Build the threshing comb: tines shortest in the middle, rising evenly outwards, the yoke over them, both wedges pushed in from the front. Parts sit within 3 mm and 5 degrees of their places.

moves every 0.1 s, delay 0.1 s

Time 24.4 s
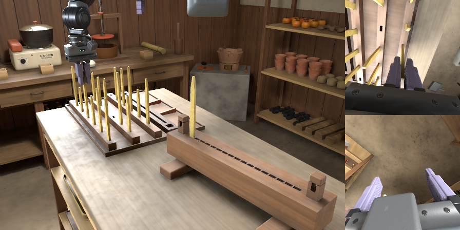C523 R454552765500600500508500600094e523463785 L427586518500600500414500448006e489474519

hold
hold
L500498500
L500489500
L500477500
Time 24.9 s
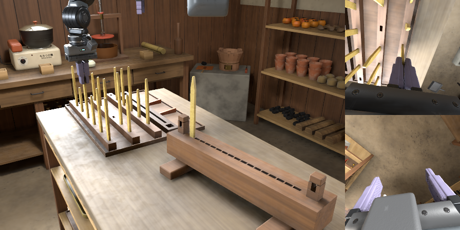C523 R454552765500600500508500600094e523463785 L427584518500600500414500448006e490473519

L500464500
L501454499
L505450495e517475505
L511451489500499499500e520476504
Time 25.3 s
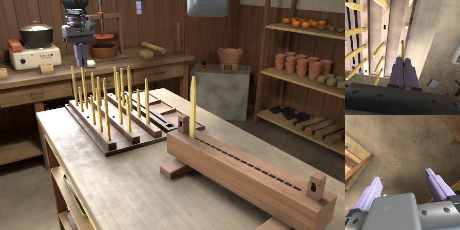C523 R454552765500600500508500600094e523463785 L428565517500600500414500448006e497464520

L519458482e525482500
L525466476500499500500e530486497
L532476470500498500500
L535484466
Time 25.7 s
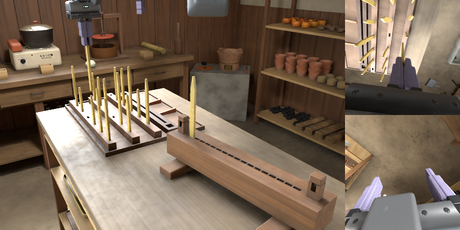C523 R454552765500600500508500600094e523463785 L439549507499600500416500446006e510458519

L537490465500498499500
L537492465
L537493464500498500500
L537494464499498500500
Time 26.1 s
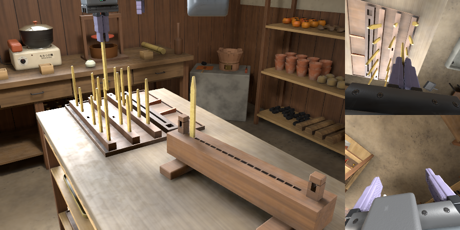C523 R454552765500600500508500600094e523463785 L455546492500600501417500444006e524457518

L537497464499498499500
L537500465500498499500
L538503465500498500500
L538506464
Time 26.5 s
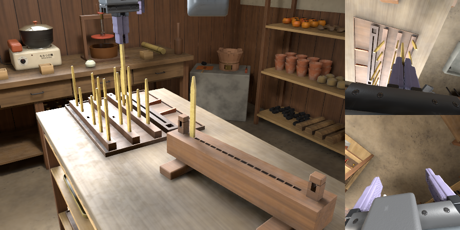C523 R454552765500600500508500600094e523463785 L473545476500600501419500442006e532456518

L537508465500498500500
L536508465
L536508464499498500500
L537508465
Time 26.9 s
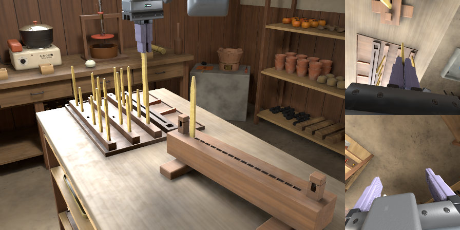C523 R454552765500600500508500600094e523463785 L491549458500600500421500439006e536458517

L537508465499498500500
L537508465
L538508469500498499500
L539509475500498499500
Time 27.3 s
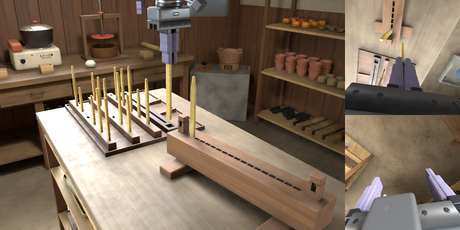C523 R454552765500600500508500600094e523463785 L506553445500600501422500437006e536463514

L536512491499498500500
L531516506
L521519512500499500500
L511520510
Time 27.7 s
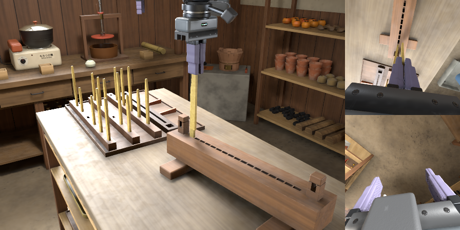C523 R454552765500600500508500600094e523463785 L520561446500600500424500436006e545465515

L504514505
L501505501
hold
hold
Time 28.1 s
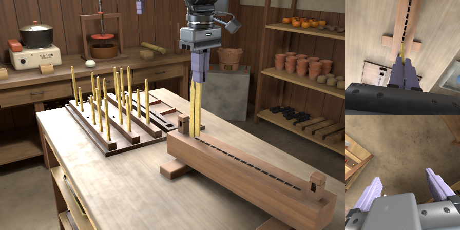C523 R454552765500600500508500600094e523463785 L521563446500600500424500436006e546466514

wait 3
L500504501
L500507501
L500509501
L500509500
